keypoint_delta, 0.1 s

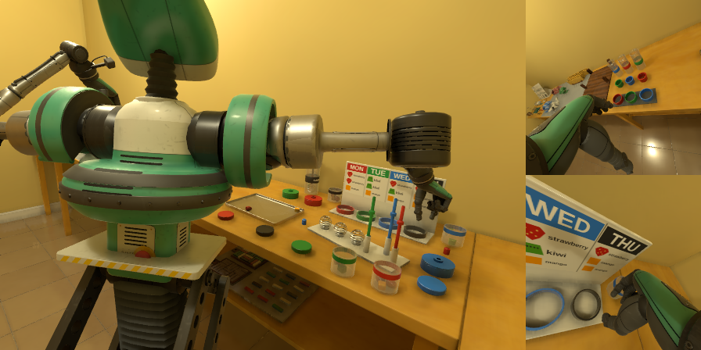R 539 323 805, 1 100 0, 97 -1 24, 20, tips 15 22 124, 15 71 126, 6 43 71, -10 40 63, -22 40 56. L -542 68 981, 0 100 0, -15 0 -99, 96, tips 15 12 123, 21 -106 124, 4 -106 125, -13 -107 122, -28 -104 102. Base. Camera 408, 1 25 97, 100 -5 0

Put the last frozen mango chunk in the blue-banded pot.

R447501515504501503496501497t500500500i500500500m500500502r500500502l501500502 L500500500 B500500500
